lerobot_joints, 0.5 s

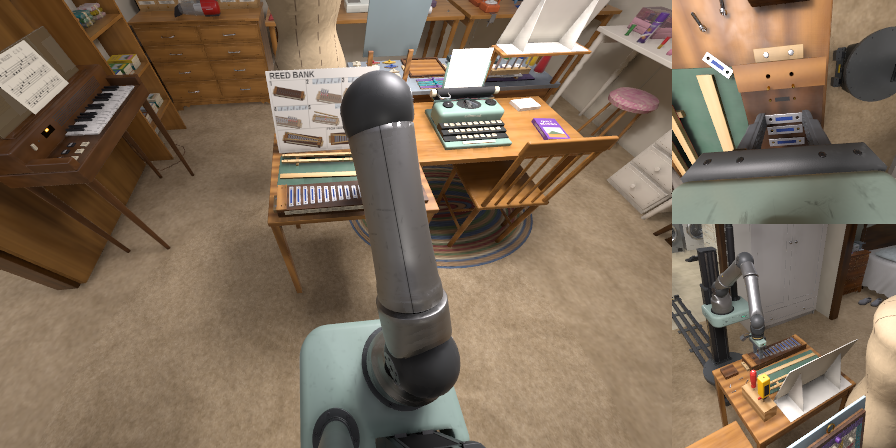R joints -15 41 -25 97 23 47 69, 585 -29 821, 0 0 -100, -100 0 0, 52. Torso joints 453. Camera 4 143 1453, 57 -5 -82, -10 -100 0
{"j1.pos": -15.3, "j2.pos": 41.4, "j3.pos": -25.4, "j4.pos": 97.0, "j5.pos": 23.0, "j6.pos": 46.8, "j7.pos": 69.5, "grip.pos": 47, "t1.pos": 452.8}

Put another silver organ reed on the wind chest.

{"j1.pos": -15.3, "j2.pos": 42.2, "j3.pos": -25.2, "j4.pos": 97.1, "j5.pos": 22.9, "j6.pos": 45.8, "j7.pos": 69.2, "grip.pos": 38, "t1.pos": 452.8}
